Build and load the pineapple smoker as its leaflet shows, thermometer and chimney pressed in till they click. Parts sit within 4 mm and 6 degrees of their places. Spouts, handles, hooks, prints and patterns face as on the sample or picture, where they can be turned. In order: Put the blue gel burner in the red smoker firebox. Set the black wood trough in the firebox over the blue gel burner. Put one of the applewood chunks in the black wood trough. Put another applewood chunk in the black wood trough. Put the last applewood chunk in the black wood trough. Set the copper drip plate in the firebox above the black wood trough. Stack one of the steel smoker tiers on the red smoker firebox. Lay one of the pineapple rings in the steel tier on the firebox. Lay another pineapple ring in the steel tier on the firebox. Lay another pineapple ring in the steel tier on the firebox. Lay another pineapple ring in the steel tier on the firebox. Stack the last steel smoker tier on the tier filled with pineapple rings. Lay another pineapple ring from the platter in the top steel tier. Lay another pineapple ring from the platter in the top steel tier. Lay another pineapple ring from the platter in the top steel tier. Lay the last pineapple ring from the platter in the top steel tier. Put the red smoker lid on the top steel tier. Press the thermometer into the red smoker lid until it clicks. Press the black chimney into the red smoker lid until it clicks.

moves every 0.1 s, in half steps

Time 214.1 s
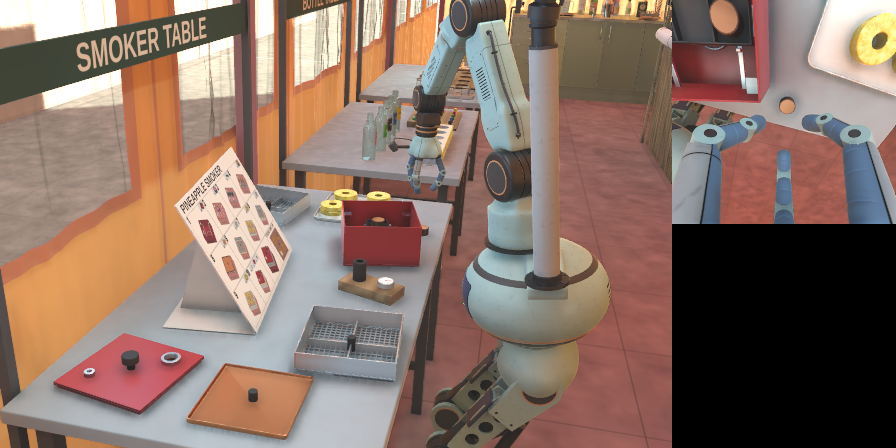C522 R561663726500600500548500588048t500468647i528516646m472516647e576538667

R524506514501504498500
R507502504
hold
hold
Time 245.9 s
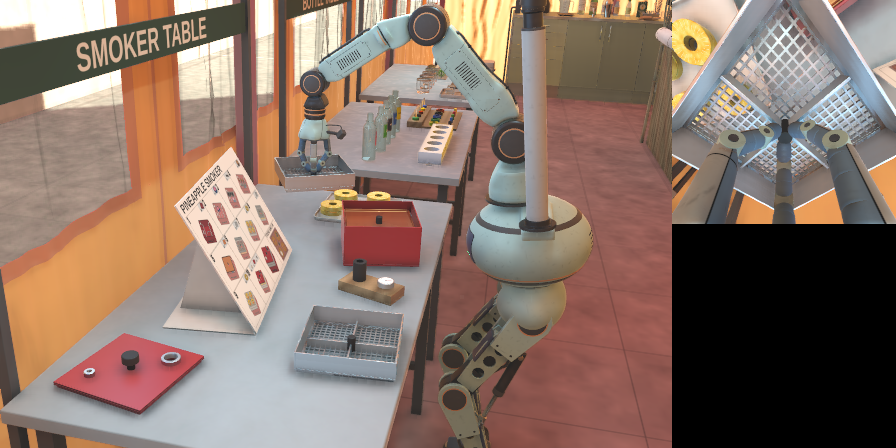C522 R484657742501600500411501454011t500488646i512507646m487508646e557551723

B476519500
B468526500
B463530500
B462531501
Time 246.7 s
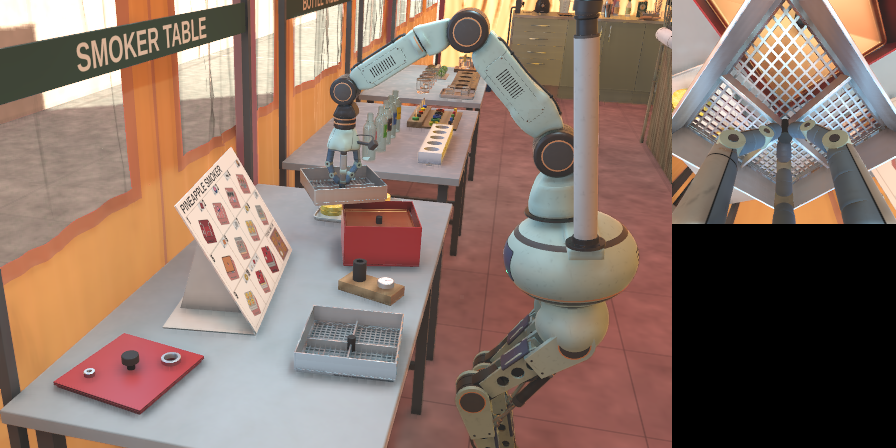C522 R505656714501600500411501454011t500488646i512507646m487508646e577551695

hold
hold
hold
hold
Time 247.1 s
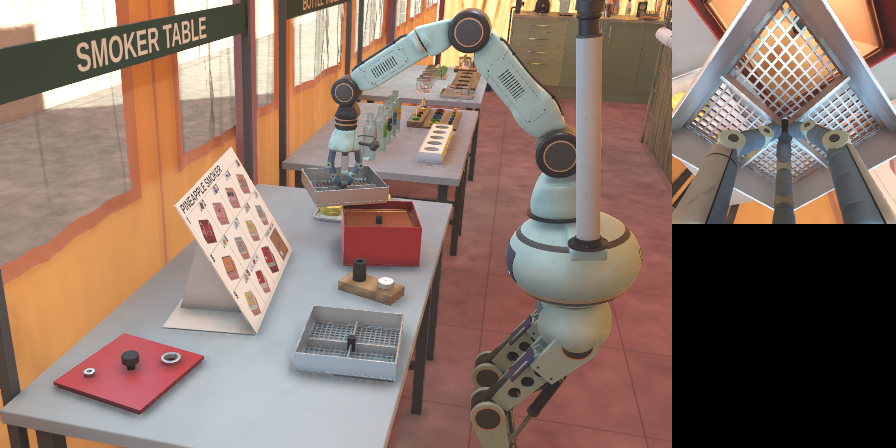C522 R505656714501600500411501454011t500488646i512507646m487508646e578551694

hold
hold
hold
R516496490500508500500
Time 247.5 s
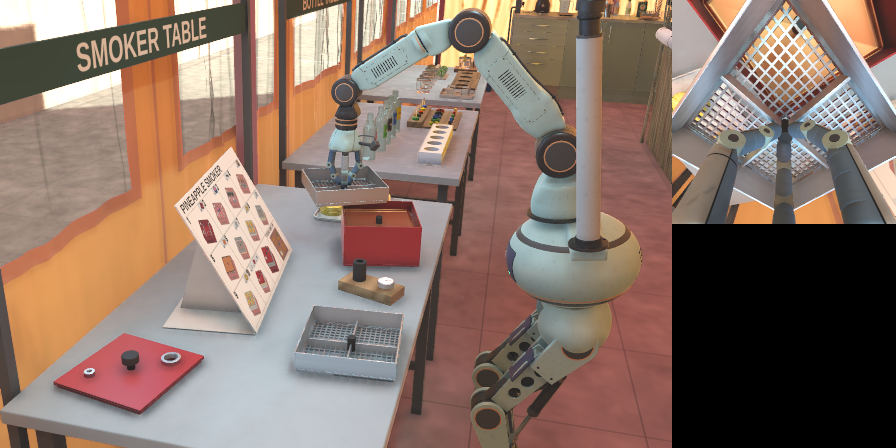C522 R505656713501600500411501454011t500488646i512507646m487508646e578551694

R530498479500514500500
R540498473503520499500
R543500472503526499500
R537502474503522499500
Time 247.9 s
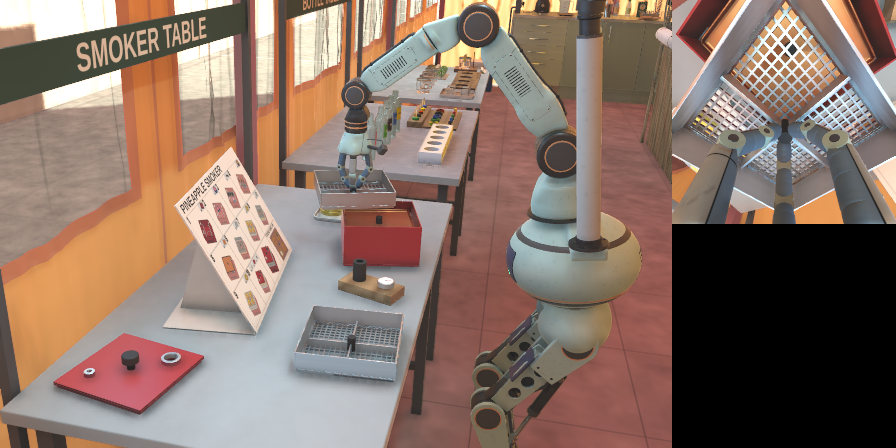C522 R513657708501600501405501467011t500488646i512507646m487508646e583547692

R530502479500514500500
R520500485i479487486
R510498494
R504496497
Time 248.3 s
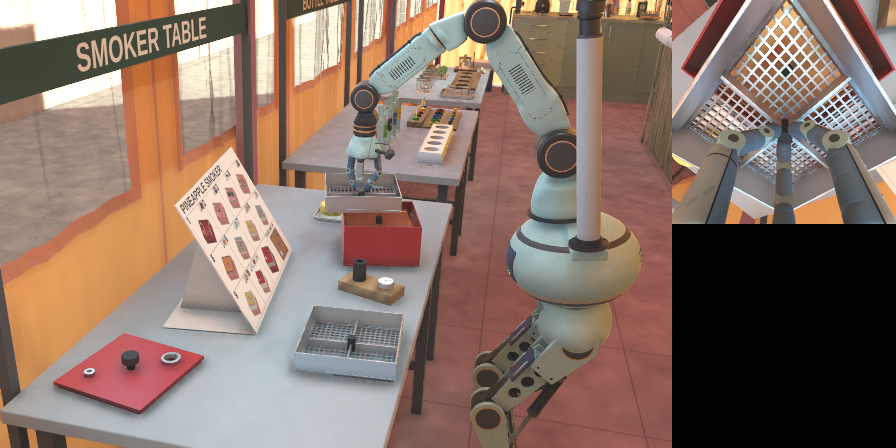C522 R517658705501600501404501473011t500488646i512507646m487508646e586545690

hold
hold
hold
hold
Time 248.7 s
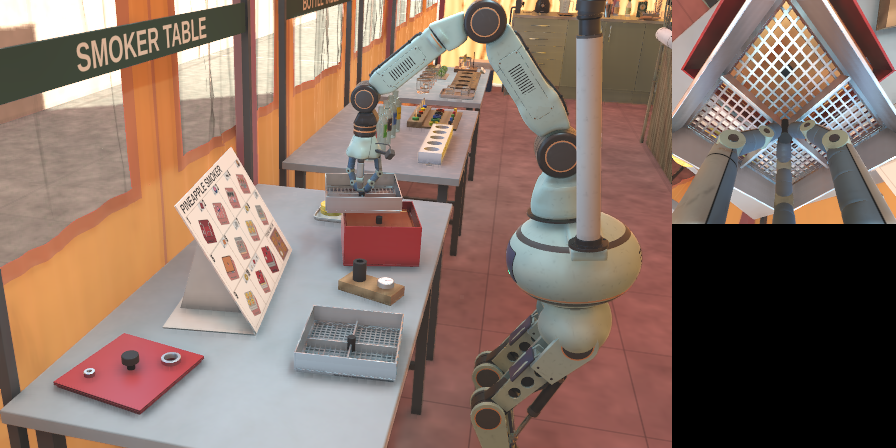C522 R517658705501600501404502473011t500488646i512507646m487508646e586545690

R513496486
R527496473
R535496464500502500500
R539496461
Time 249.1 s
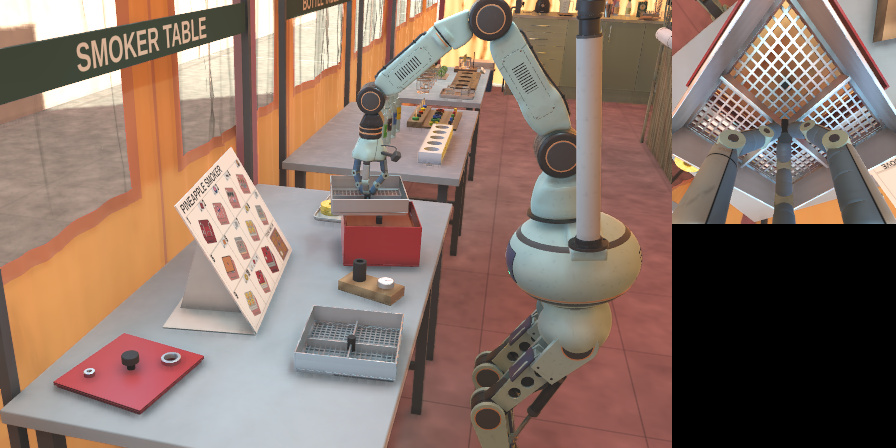C522 R522658700501600501404501474011t500488646i512507646m487508646e589542688

R535496466498500499500
R527494471
R523496476
R518498482
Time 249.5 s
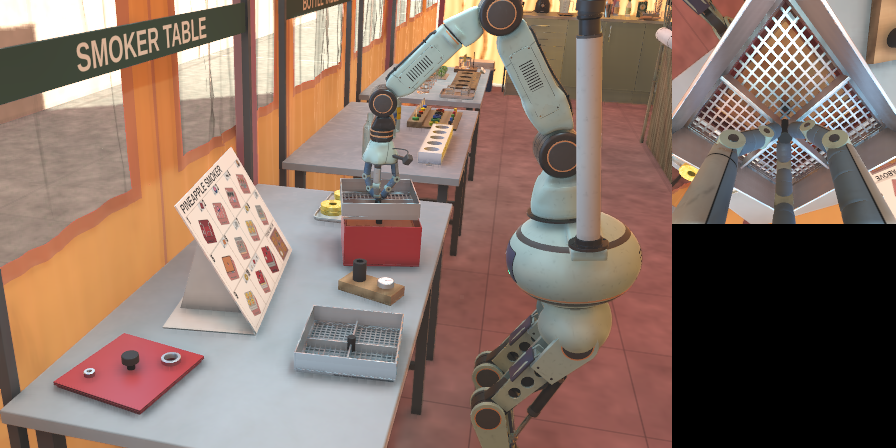C522 R528659694501600501404502474011t500488646i512507646m487508646e593539686

R510506489
R504512497
R500516500
R500514500
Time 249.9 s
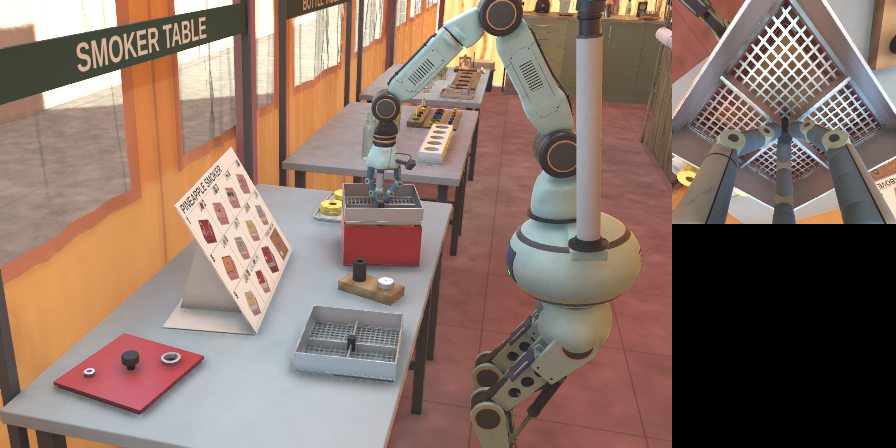C522 R529662692502600501404502474011t500488646i512507646m487508646e592540686

R501508498499500502500
R504502497
R503502499
R501502498
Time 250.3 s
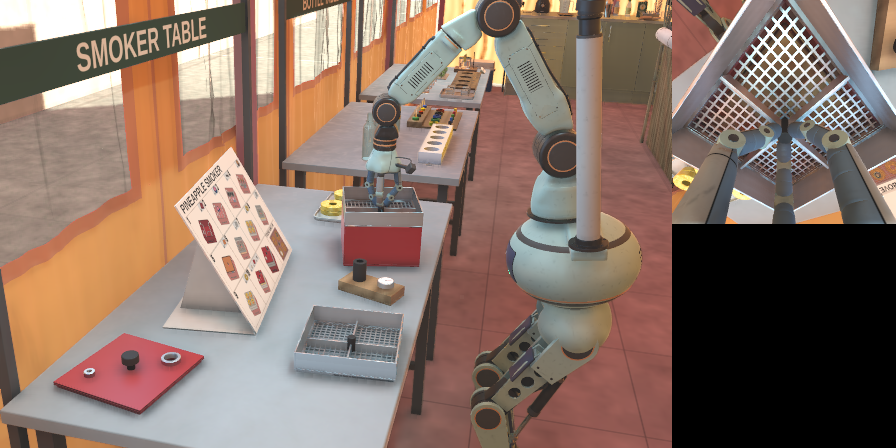C522 R530664692501600500404501474011t500488646i512507646m487508646e591541686

R501500498
hold
hold
R500496500
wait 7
R500500500t500512494i485490491m515491491
Rt500503499i496497498m504497498
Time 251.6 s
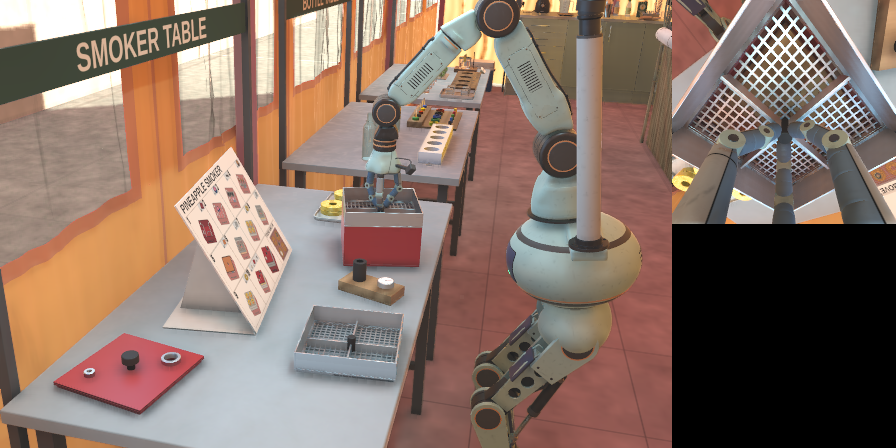C522 R530664692501600500404501474012t500488647i512507647m486508646e591541686

R502502501t500499500i501501500m499501500
Rt500497500i503502500m497502500
Rt500494500i504503500m496503500
Rt500485500i511507500m488507500
Ri513507500m491505501
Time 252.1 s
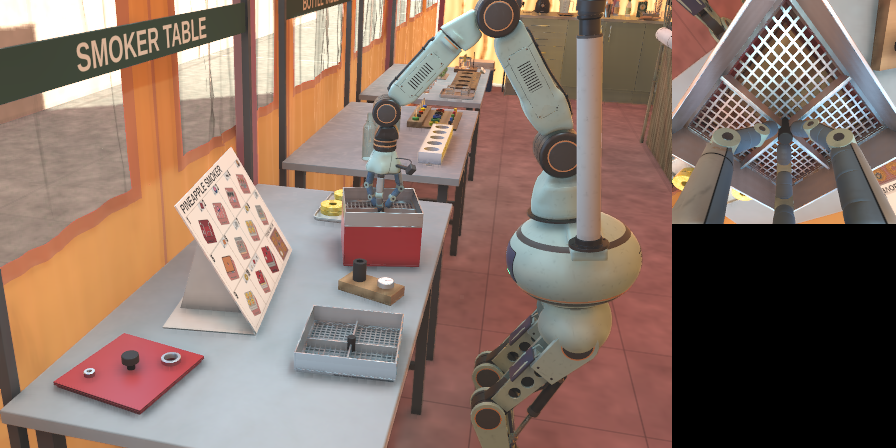C522 R530664692501600500404501474024t500481647i517510646m481511646e591541686

Rt500488499i512507499m496502500
Rt500496500i509505500
Rt500501500
Ri499499501
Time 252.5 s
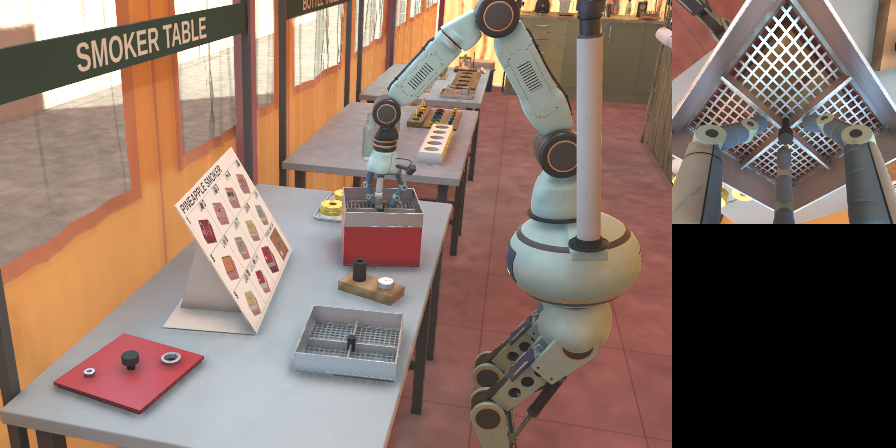C522 R530665692501600500404501474043t500471646i528516646m477514646e591541686

Ri497498501
Rt500501500i496498501
Ri496498500
R500500500
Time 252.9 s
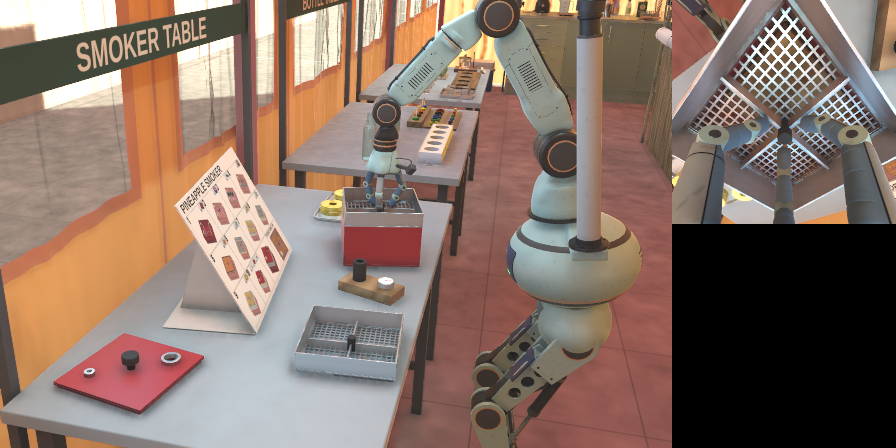C522 R530664692501600500404501474040t500473646i525515647m477513646e591541686

Ri497498500
R500498500
R500492500i499500500
R500482500
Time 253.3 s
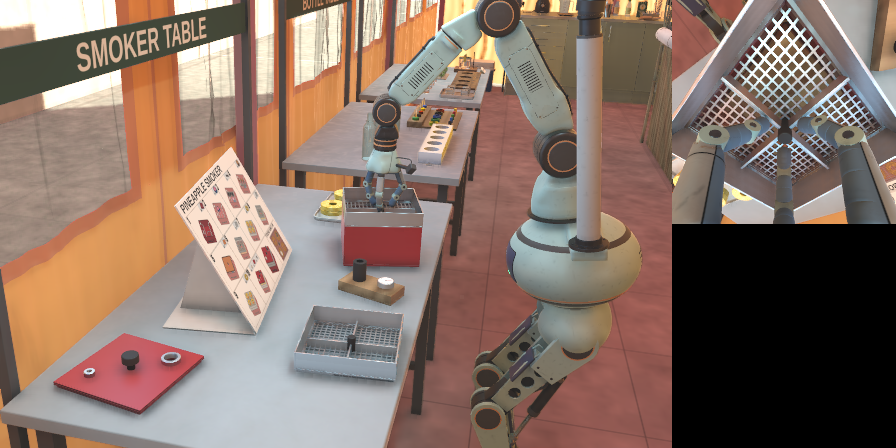C522 R530664692501600500404501474038t500473646i523513647m477513646e592540686

R500462500i501500500
R497448510i501500500
R491452547500496500500
R484468583500490500500
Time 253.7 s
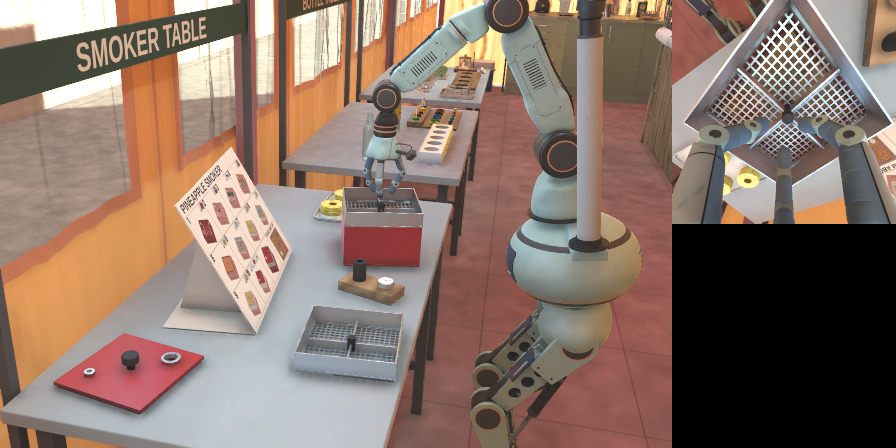C522 R529654696501600500404501473038t500473646i523513647m477513646e596538686

R479484608500486500500
R475496619501484498500
R476502622501482498500
R476508622502480501500
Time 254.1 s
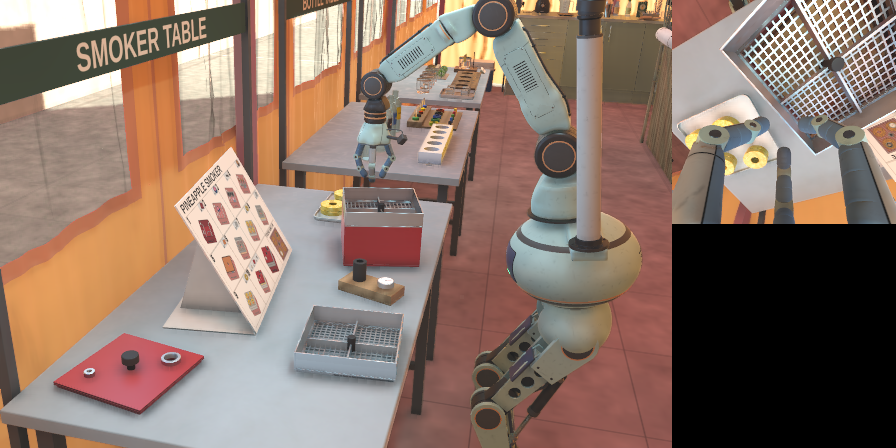C522 R524652720502600499408501462038t500473646i523513647m477513646e591542695

R478522618502478501500
R478538614502478501500
R477548611502478501500
R478550609502478501500
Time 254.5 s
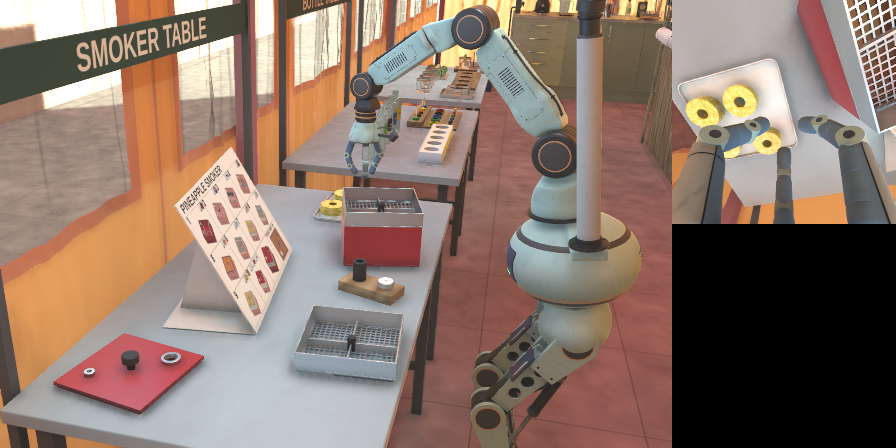C522 R519659745501600499415501447038t500473646i523513647m477513646e583552708

R479552612502478501500
R480552610502480501500
R478554609502480501500
R479552608502480501500
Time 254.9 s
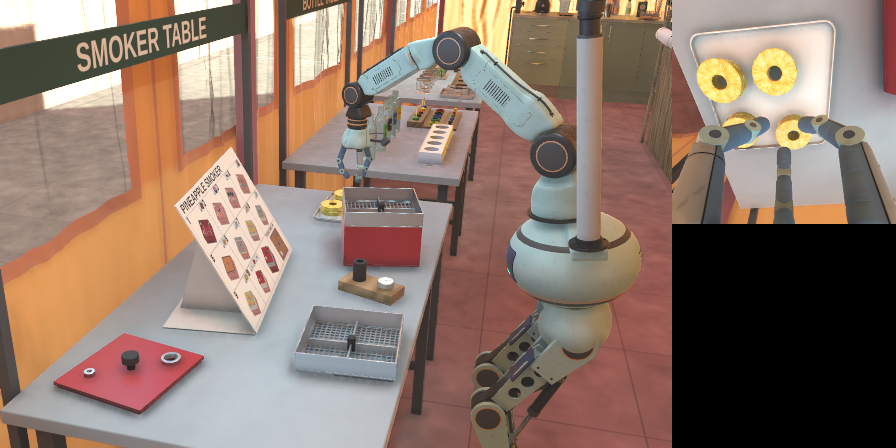C522 R515670770501600499425500434038t500473646i523513647m477513646e575568722

R478550605502482501500
R479548599501486503500
R482542587501488503500
R485536573504492502500
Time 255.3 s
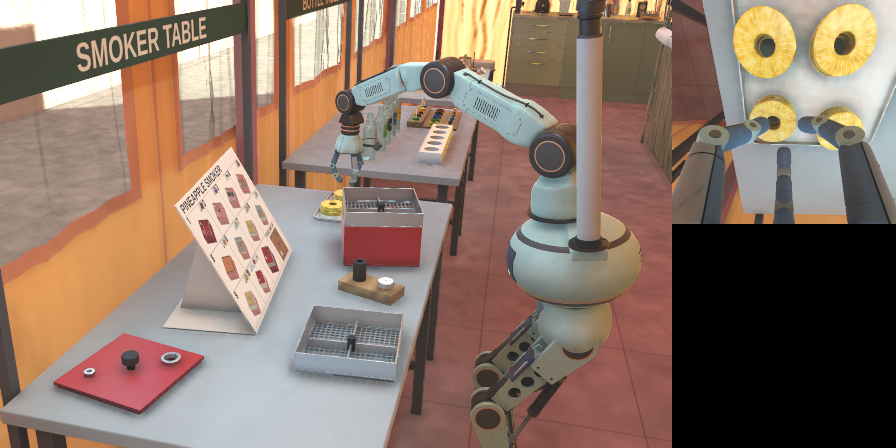C522 R511680791501600499433499426038t500473646i523513647m477513646e571590736

R486528556504494502500
R491520540
R497510521
R497504505
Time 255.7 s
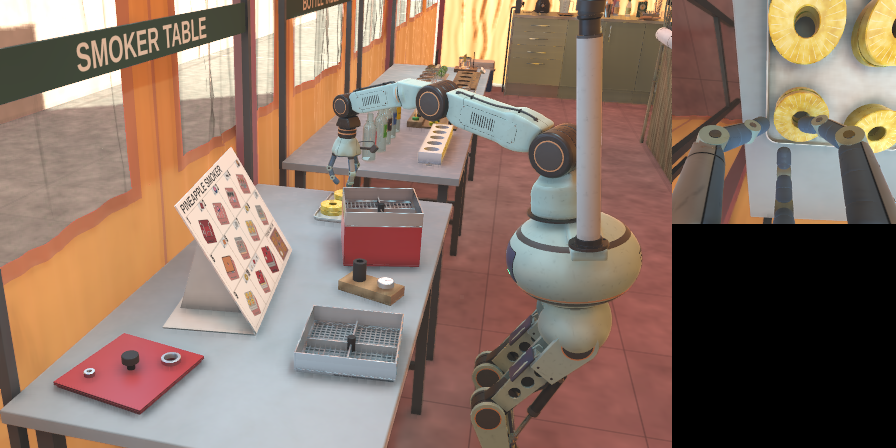C522 R509685800500600500435500424038t500473646i523513647m477513646e570604741

hold
hold
hold
R499508502500510500500
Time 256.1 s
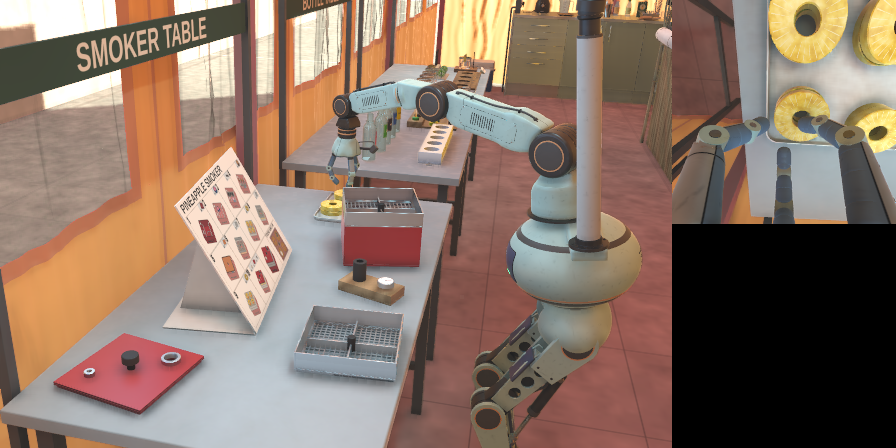C522 R509685800500600500435500424038t500473646i523513647m477513646e570604741

R498518504500518500500
R498524504500522500500
R498524504500522500500
R499522502
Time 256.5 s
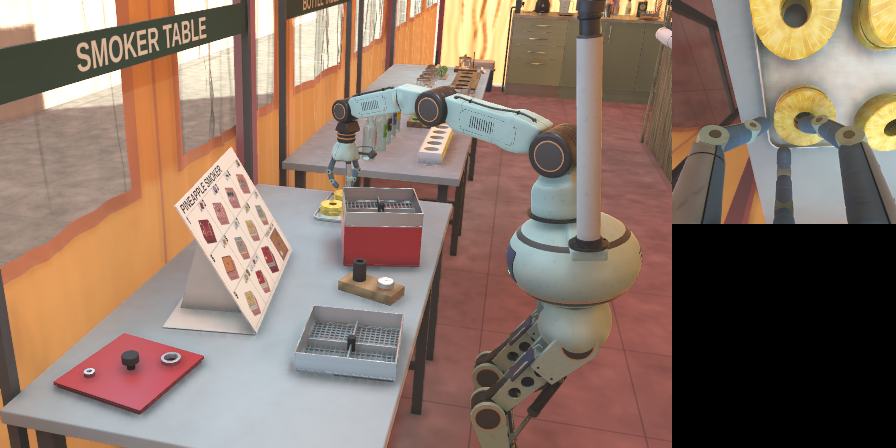C522 R508689801500600500424500435038t500473646i523513647m477513646e570609742

R500522500500504500500
R500514500
R500506500
hold
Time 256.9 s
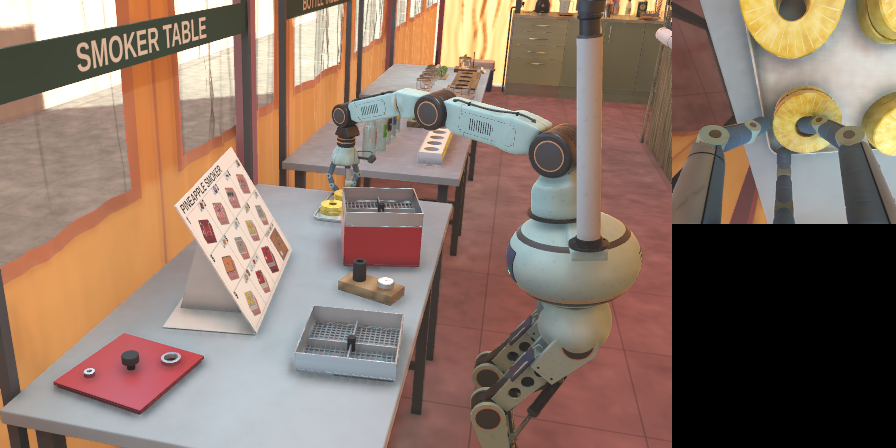C522 R508692801500600500423500436038t500473646i523513646m477513646e570611742

hold
Rt500505500i496498500m504498500
hold
Rt500505500i496498500m504498500
Rt500505500i496498500m504498500
Rt500505500i496498500m500500501
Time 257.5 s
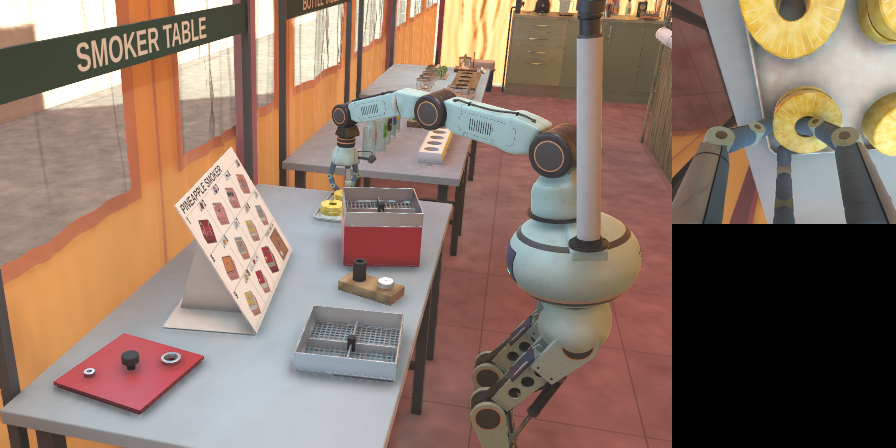C522 R508692801500600500423500436028t500479647i519511647m480511647e570611742

Rt500502499i497498499m503498499
Rt500504497i493496496m507496496
Rt500503498i494496497
Rm506497497
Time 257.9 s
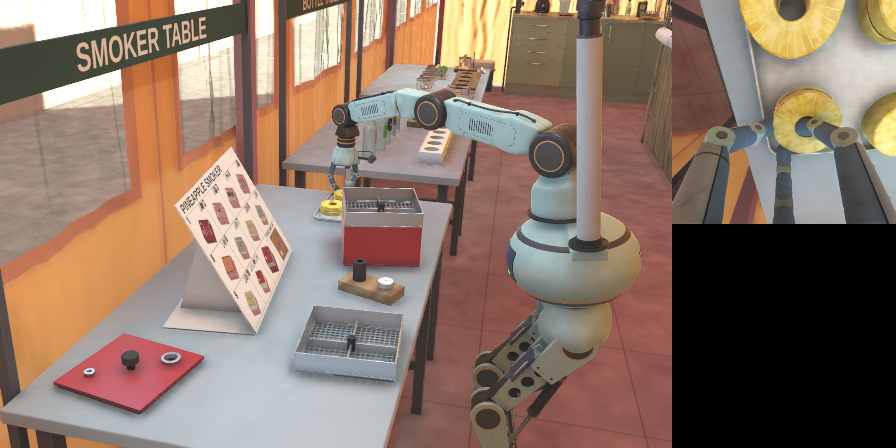C522 R508692801500600500423500436027t500479646i519511646m481510646e570611742

R500496500
R500490500m505498499
R500486500
R501482498
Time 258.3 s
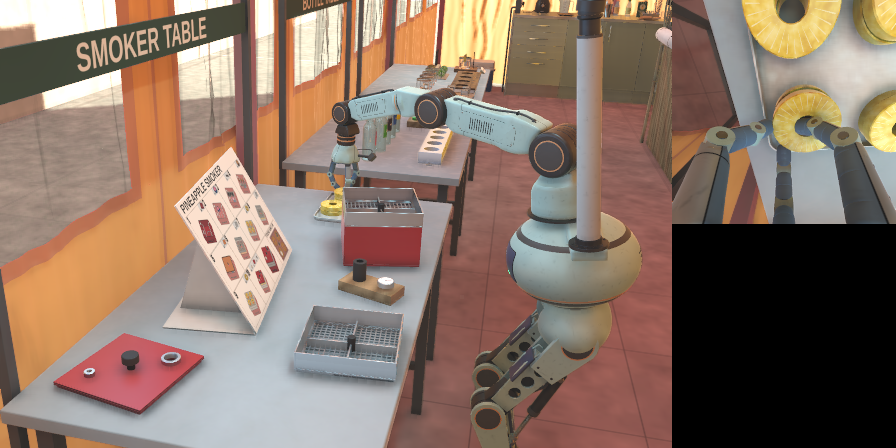C522 R508690801500600500423500436027t500479646i519511647m481511646e570610742

R503470488500498500500
R507456472499496502500
R513444442501492503500
R521442417504488502500
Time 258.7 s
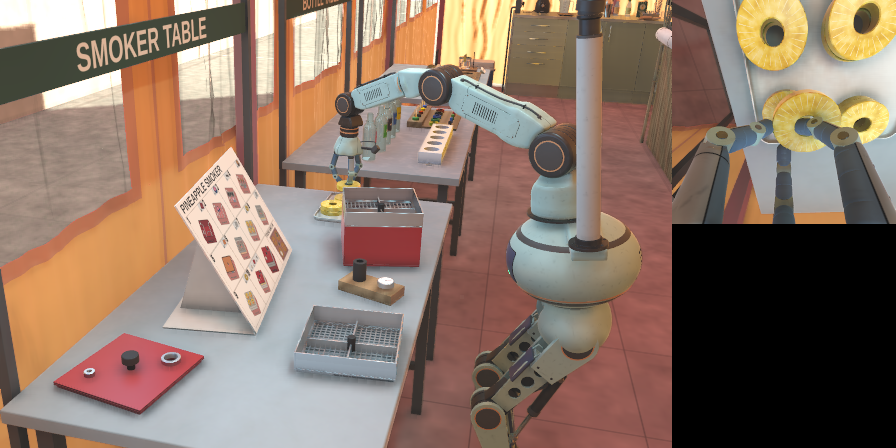C522 R510681792498600501426500433027t500479646i519511647m481511647e571593737

R526440397505484503500
R529444390505484504500t500505498i493496497m506497497
R530446388505482504500i492496497m507497497
R528448387504480502500t500506498i492496496
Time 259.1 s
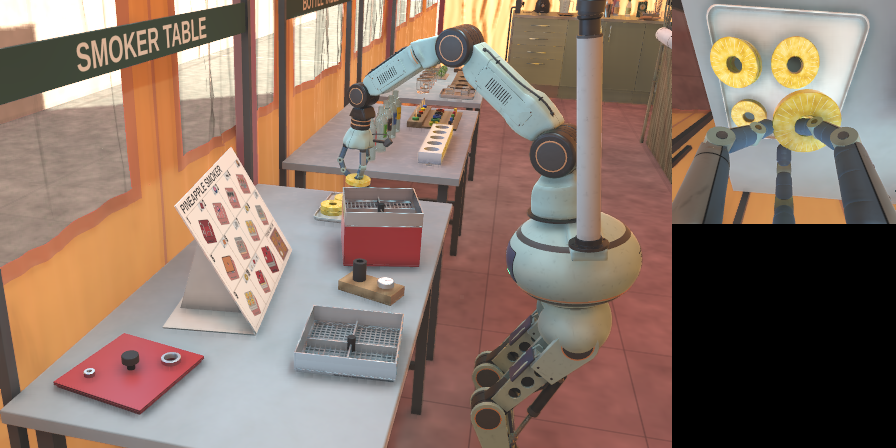C522 R516668769494600506436501424026t500479646i519511647m482511646e578564721

R528448387504480502500
R528448389505480503500
R529446390505480503500m507496497
R528450387505480503500
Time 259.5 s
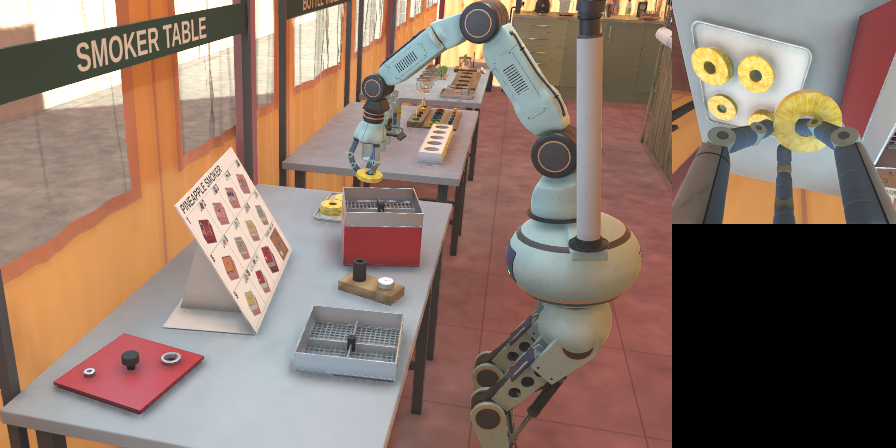C522 R522656745490599510448503415026t500479646i519511646m482511646e588546704

R529462385506480501500
R528476383506480501500
R529488381505480503500
R530496379505482503500
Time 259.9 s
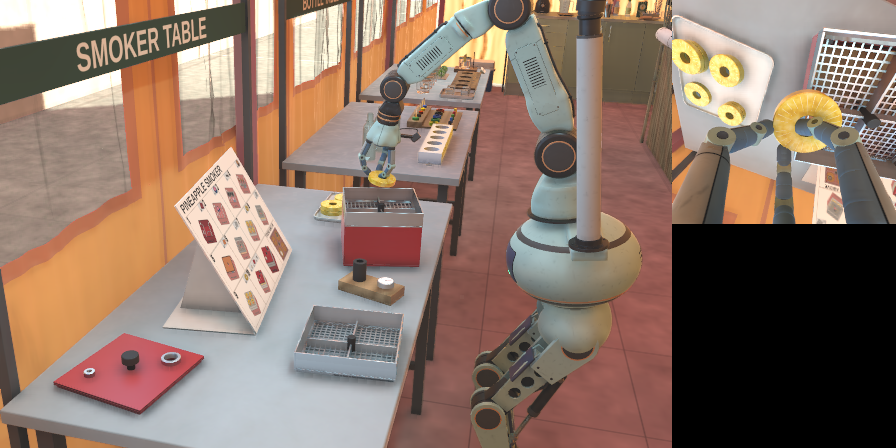C522 R528652719486598514461507408026t500479646i519511646m482511646e601536691

R530500379506482501500
R528502383506484501500
R524504396504488502500
R521508410502490501500
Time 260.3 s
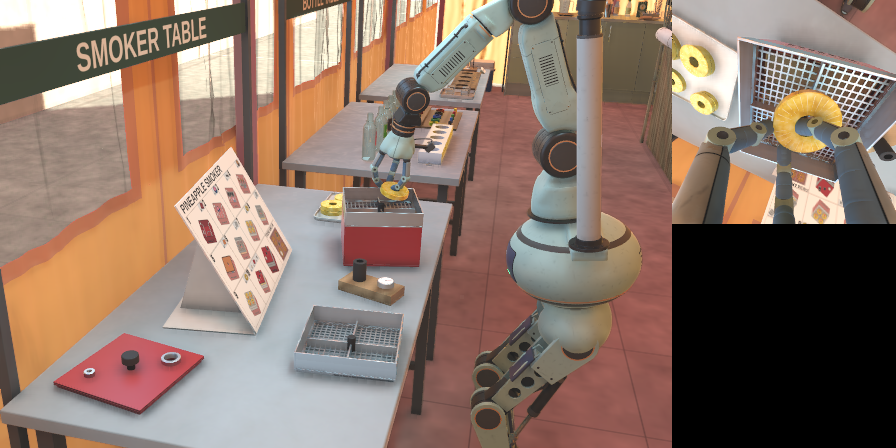C522 R534652695482597517471511405026t500479646i519511646m482511646e609532683

R517510428501492498500
R513512446501496498500
R507508468500498500500
R503504486t500503499i494497498m504498499
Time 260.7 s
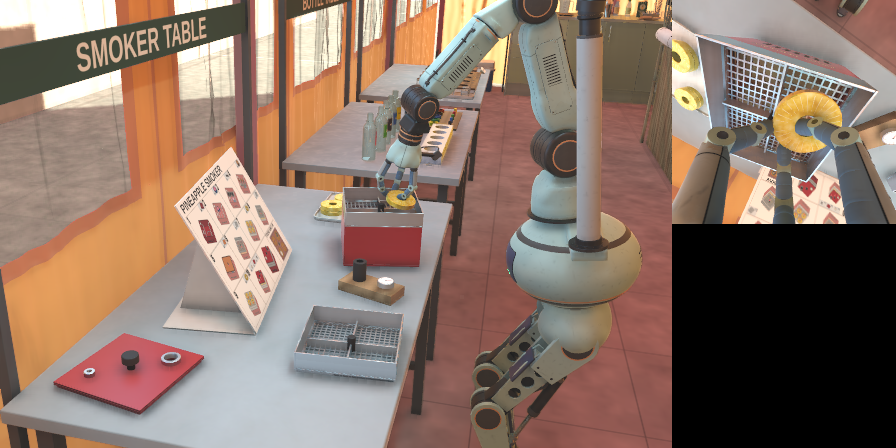C522 R537654685482597518474513404026t500479646i519511646m482511646e610532681

R503502495
R501502498498500499500m504498498
Rm505498498
hold
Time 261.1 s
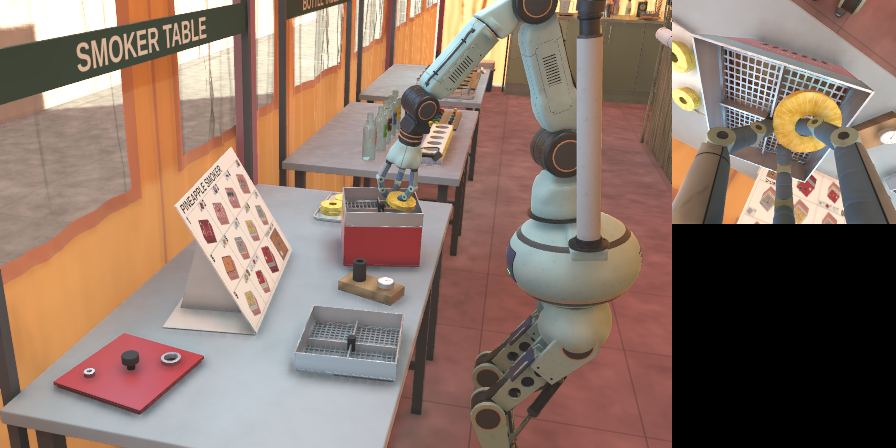C522 R537654685482597517474512404027t500479646i519511647m481511646e609532681

hold
R499514502
R499528502497500501500
R499536502
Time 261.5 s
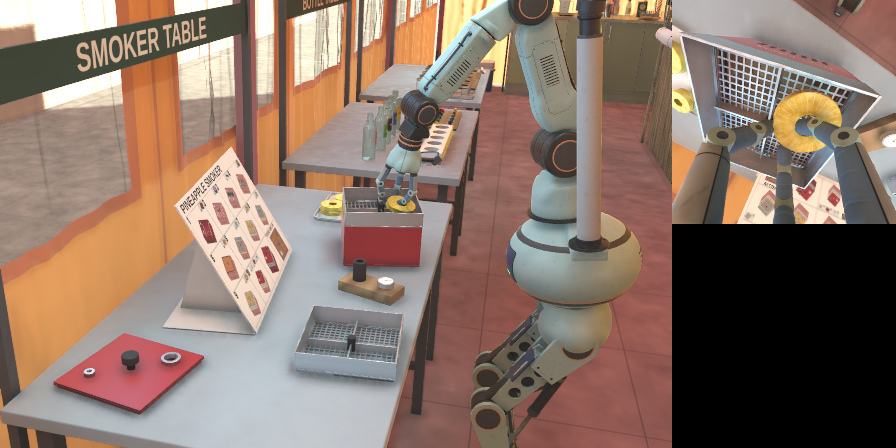C522 R537658685482597516474511404027t500479646i519511647m482511646e607533681

R499536502
R500532500
R501524498
R500512500
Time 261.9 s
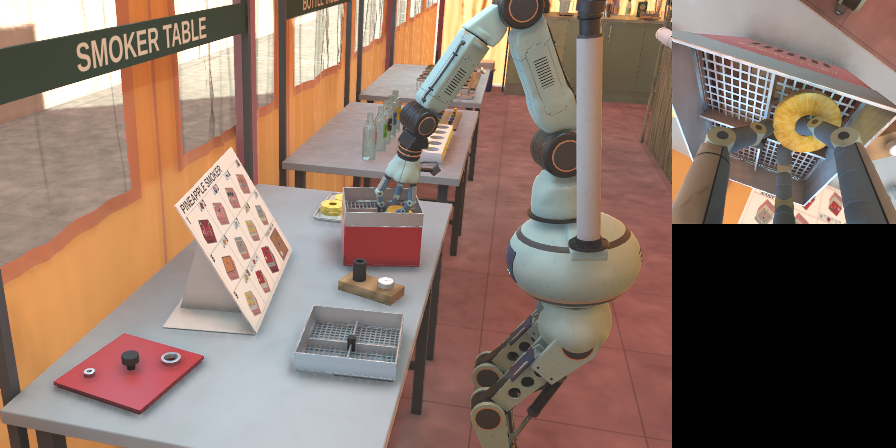C522 R537664685482597516474511404027t500479646i519511647m482511646e602535681

R502504501
hold
R500500500
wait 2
R500502500t500502499i495497498m503499499
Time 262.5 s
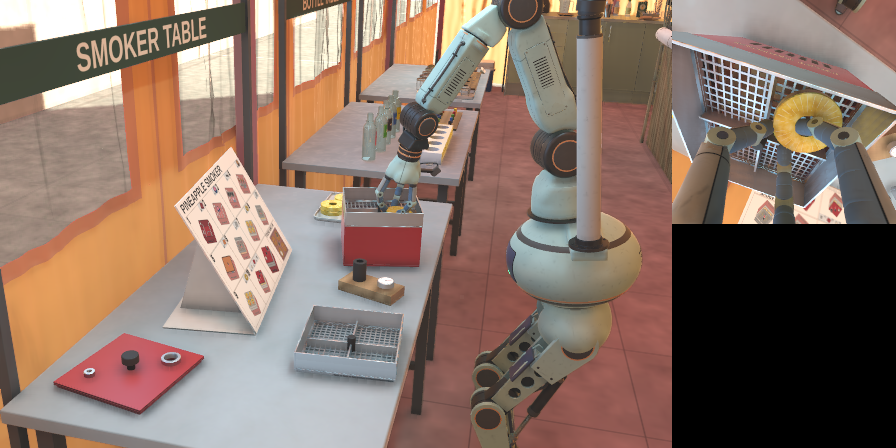C522 R537665685482597516474511404027t500479646i519511647m482511646e601535681

Rt500501500i498499500m501500500
R500500500t500499500i501501500m499501500
R500496500t500497500i503502500m497502500
R500490500t500496500i503502500
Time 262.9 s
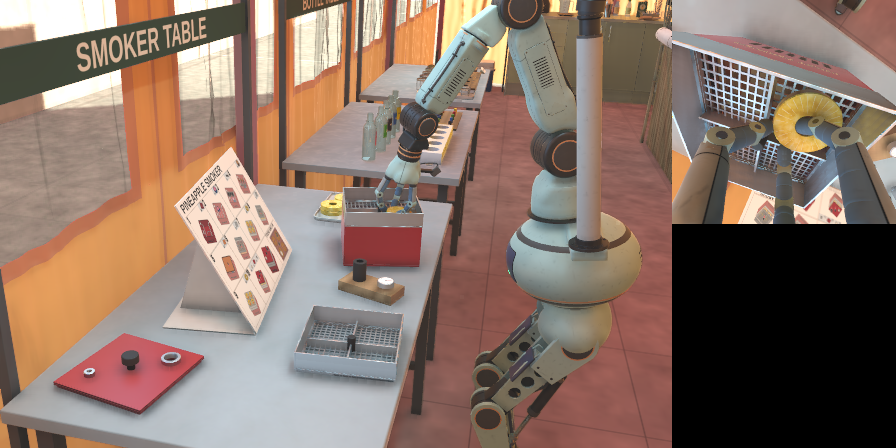C522 R537665685482597516474511404030t500478647i521512647m480512647e601535681

R500482500
R500464500t500498500
R498448508t500499500m499500500
R496450540498504499500
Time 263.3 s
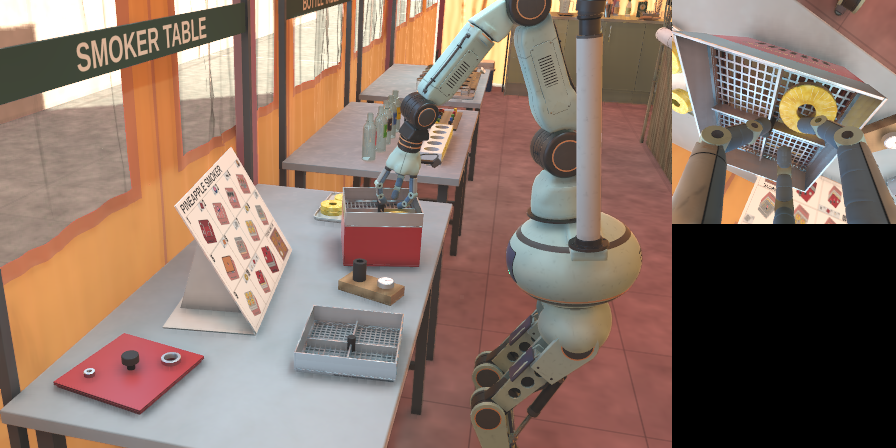C522 R536657686482597516474511404035t500474647i523513647m478513647e607533681

R491464578495510497500
R486480607493514496500
R484494619491516496500
R484500624492518494500
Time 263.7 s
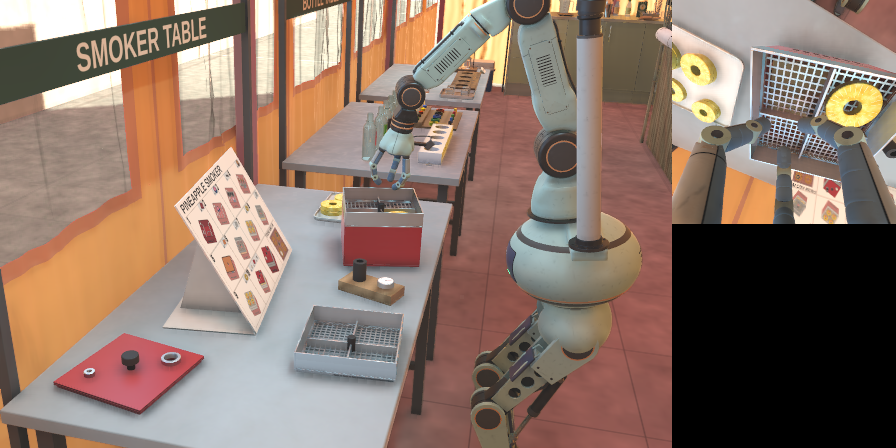C522 R534652706486598511465506406036t500474647i523513647m478513647e607533686

R484502624492520494500
R485512622492522494500
R486528616492522494500
R487554605495520493500
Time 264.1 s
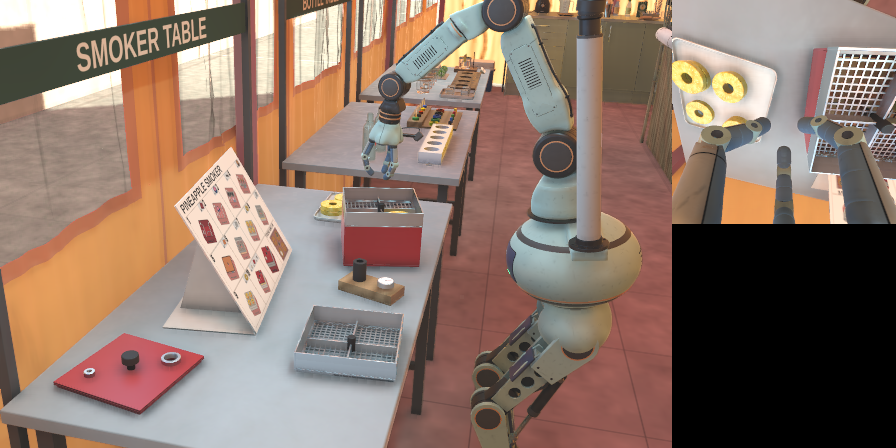C522 R531655732492600506451501413036t500474647i523513647m478513647e597539697

R487576591495520493500
R488586579495518493500
R492586572496516494500
R493578561497514496500
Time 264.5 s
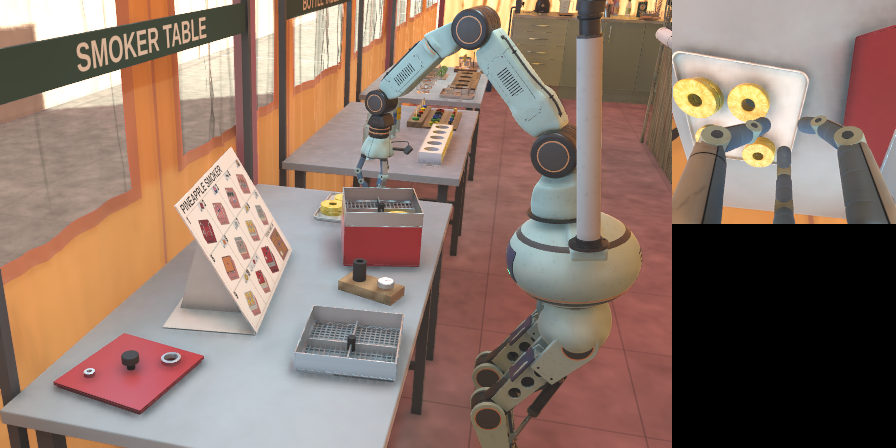C522 R529672750498600501440500420036t500474647i523513647m478513647e583553711

R493564550497510496500
R494550539499506497500
R495536529
R497518516
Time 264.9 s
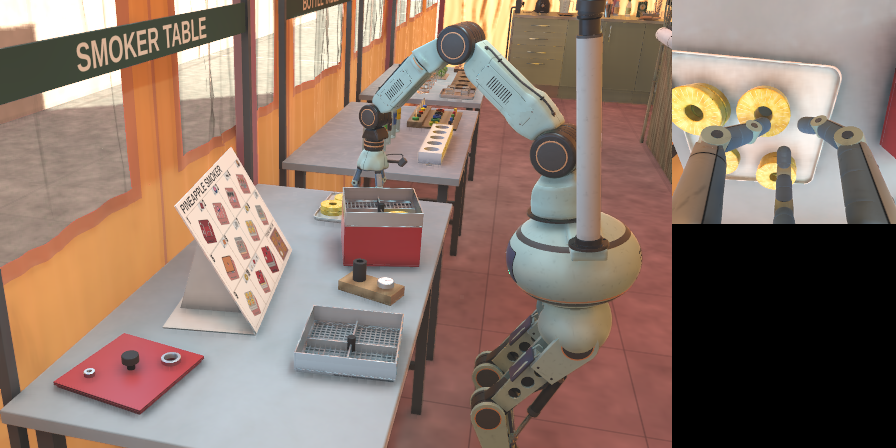C522 R527684759500600500436500423036t500474647i523513647m478513647e578562719

R500506504
R500500500
R500500500
hold
hold
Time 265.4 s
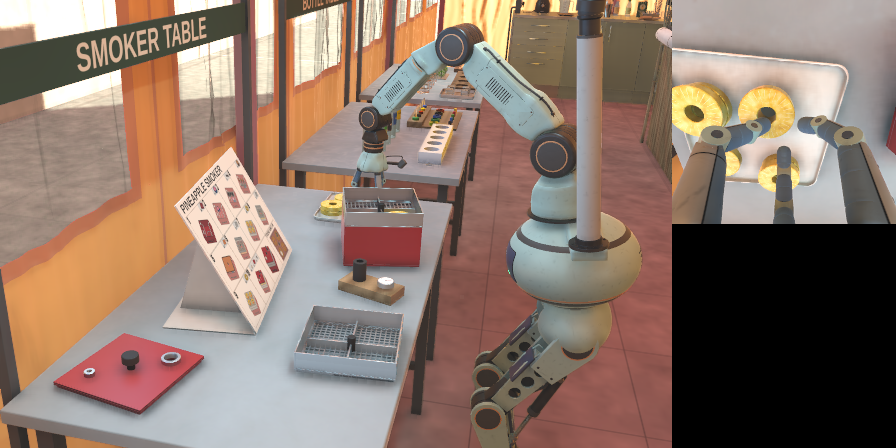C522 R527685760500600500436500423036t500474647i523513647m478513647e577563720

R500516500500502500500
R498532499
R498536499
R498530499
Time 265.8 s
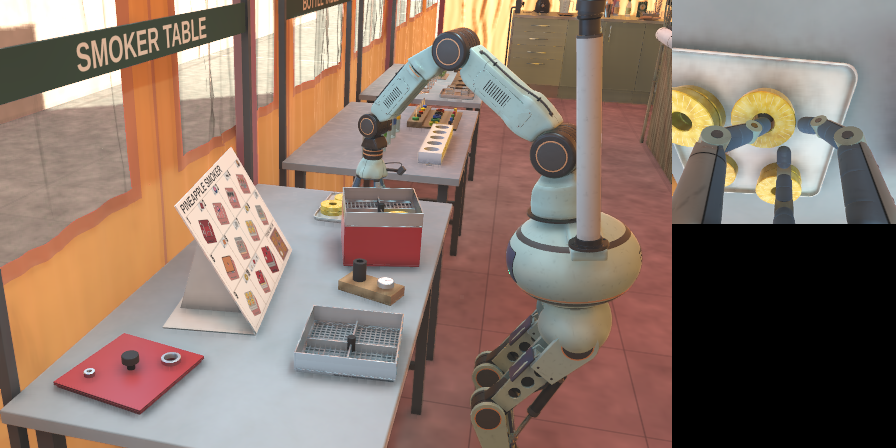C522 R527691760500600500435500424036t500474647i523513647m478513647e576566721

R500518500
R500508500
hold
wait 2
Rt500505500i495497500m505497500
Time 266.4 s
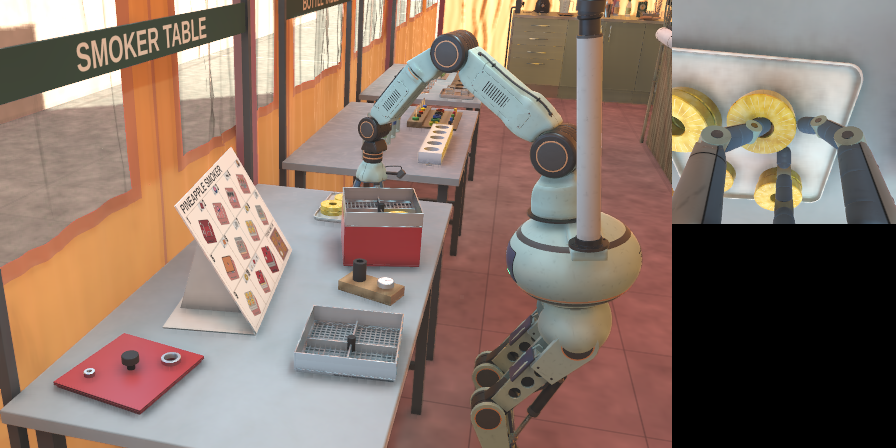C522 R527692760500600500435500424036t500474647i523513647m478513647e575567721

hold
Rt500505500i495497500
Rt500501500i495497500m501500500
Rt500502499i497498498m503498498
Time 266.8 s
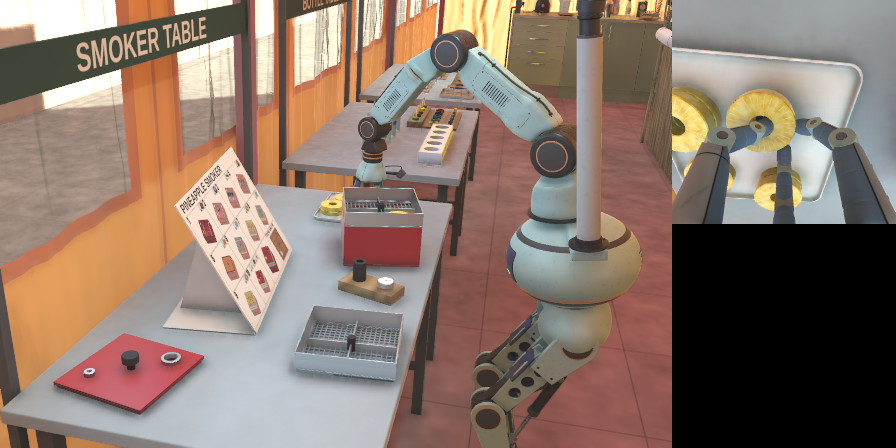C522 R527692760500600500435500424028t500478647i518511648m480512647e575567721

Rt500506497i493496496m508495496
Rt500508497i492495496m510494496
Ri492495496m508494496
R500498500m507495497
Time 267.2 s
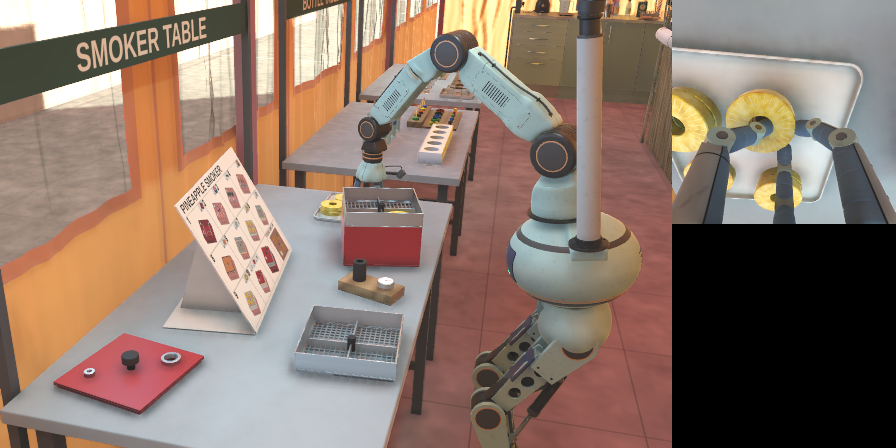C522 R527692760500600500435500424025t500479647i517510646m483511646e575567721

R500492500
R500488500i493495497
R500486500
R500476500
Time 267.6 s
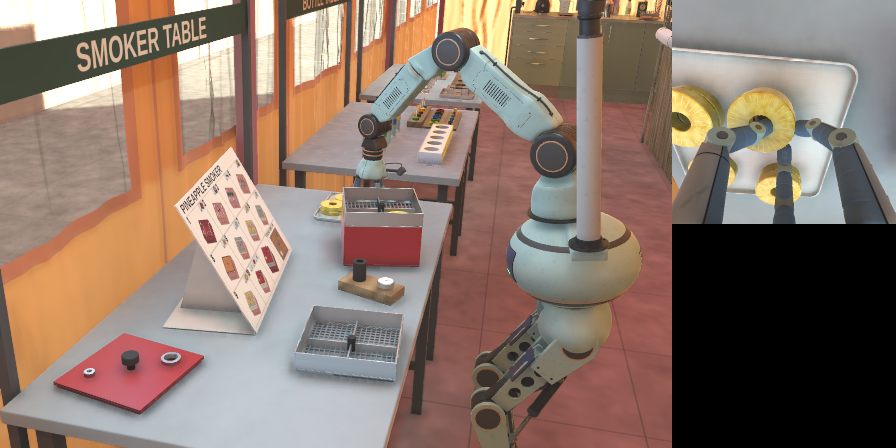C522 R527690760500600500435500424025t500479647i517510646m483511646e575566721

R501460498499500502500
R503442484496500503500
R507426463496502503500
R511416445494502504500i494494497m506494497
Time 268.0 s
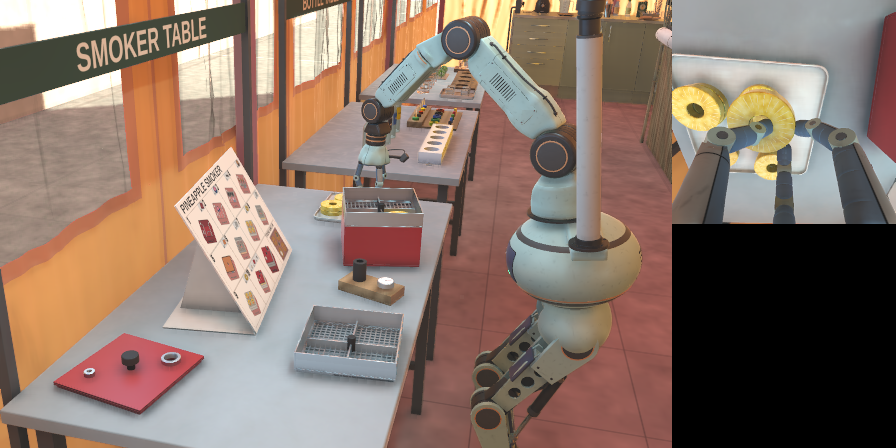C522 R528676754498600498434497425025t500479647i516510646m483510646e580558716

R512412435492502507500
R515412429489502508500
R514410427489502508500
R514422420489504508500
